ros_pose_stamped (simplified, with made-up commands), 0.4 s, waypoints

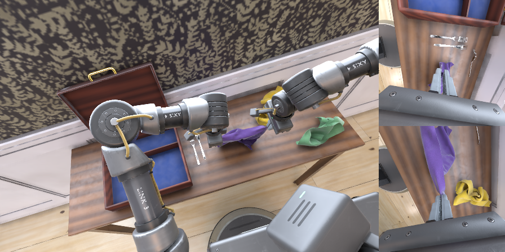R 446 -154 165, 15 0 -99, 99 -5 15, 3. L 470 68 163, 16 -1 -99, 98 -14 16, 7. Base. Camera 128 145 883, 51 -1 -86, -26 -95 -15
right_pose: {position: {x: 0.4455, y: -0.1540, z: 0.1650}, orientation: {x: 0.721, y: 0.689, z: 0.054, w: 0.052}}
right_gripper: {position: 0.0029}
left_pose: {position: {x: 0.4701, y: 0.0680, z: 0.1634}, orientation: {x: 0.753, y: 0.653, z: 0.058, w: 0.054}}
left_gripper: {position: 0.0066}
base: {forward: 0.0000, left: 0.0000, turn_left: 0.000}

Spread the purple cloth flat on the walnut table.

right_pose: {position: {x: 0.4848, y: -0.1491, z: 0.2286}, orientation: {x: 0.711, y: 0.691, z: 0.090, w: 0.092}}
right_gripper: {position: 0.0057}
left_pose: {position: {x: 0.4985, y: 0.0734, z: 0.2272}, orientation: {x: 0.727, y: 0.673, z: 0.097, w: 0.092}}
left_gripper: {position: 0.0059}
